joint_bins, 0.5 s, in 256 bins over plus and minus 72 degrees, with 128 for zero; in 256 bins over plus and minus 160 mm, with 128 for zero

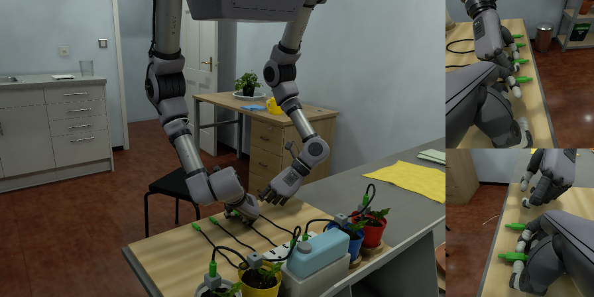R joints -29 -6 69 -146 65 92, 14 -22 10, -52 0 -86, 22 97 -13, 4, tips 15 31 109, 22 57 110, 5 43 74, -11 40 66, -27 38 59. L joints -33 5 78 -136 70 92, 14 111 34, -51 0 -86, -23 97 13, 18, tips 15 -23 108, 23 -70 109, 5 -43 74, -11 -40 66, -27 -38 59. Torso joints 654. Base. Camera 723 -581 541, -77 55 -32, 57 82 1

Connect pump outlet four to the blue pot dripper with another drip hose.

125 128 134 127 131 130 0 130 140 122 128 117 121 128 128 126 128 128 126 128 128 126 128 127 128 127 128 128 49 128 128 128 128 128 128 128 128 128 128 128 128 128 128 128 128 128 128 128
